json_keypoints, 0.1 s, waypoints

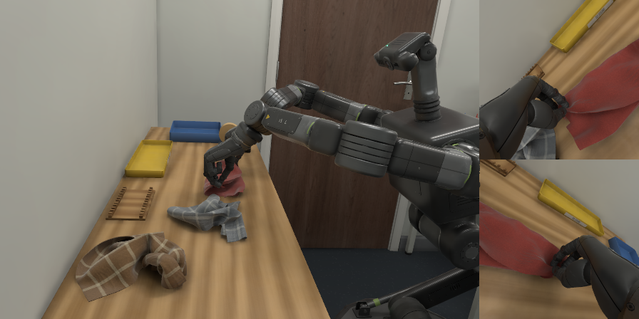R 608 -186 836, 2 0 -100, 97 -26 1, 0, tips 18 47 122, 26 55 125, 4 48 122, -10 43 56, -22 42 51. L 668 10 836, 2 -1 -100, -97 25 -2, 0, tips 18 -45 122, 27 -54 126, 5 -44 121, -10 -43 56, -22 -42 51. Base. Camera 710 983 1231, -9 -94 -32, -100 8 6
{"right": {"points": [606.2, -186.2, 956.2, 598.4, -183.7, 836.1, 617.7, -188.8, 836.3], "thumb": [17.8, 46.5, 121.8], "index": [25.7, 55.3, 124.7], "middle": [3.8, 47.7, 121.5], "ring": [-10.2, 42.9, 56.2], "little": [-22.2, 42.1, 51.3]}, "left": {"points": [666.4, 11.0, 956.1, 658.7, 12.5, 836.0, 678.1, 7.5, 836.3], "thumb": [17.5, -44.9, 122.1], "index": [26.8, -53.6, 126.2], "middle": [4.8, -43.6, 120.7], "ring": [-10.1, -42.6, 56.2], "little": [-22.1, -41.5, 51.2]}, "base": [0.0, 0.0, 0.000]}

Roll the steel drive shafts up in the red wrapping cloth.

{"right": {"points": [615.2, -191.9, 972.5, 606.0, -189.7, 852.5, 625.5, -194.0, 852.6], "thumb": [19.6, 71.9, 107.6], "index": [20.1, 40.1, 118.1], "middle": [4.9, 40.8, 117.4], "ring": [-10.3, 42.3, 56.6], "little": [-21.9, 42.0, 51.2]}, "left": {"points": [671.2, 7.9, 972.2, 662.1, 10.1, 852.1, 681.7, 6.0, 852.2], "thumb": [19.3, -71.9, 107.2], "index": [18.6, -34.1, 117.2], "middle": [4.9, -36.6, 116.7], "ring": [-10.2, -42.8, 56.0], "little": [-21.3, -41.5, 52.1]}, "base": [0.6, -0.8, 0.000]}
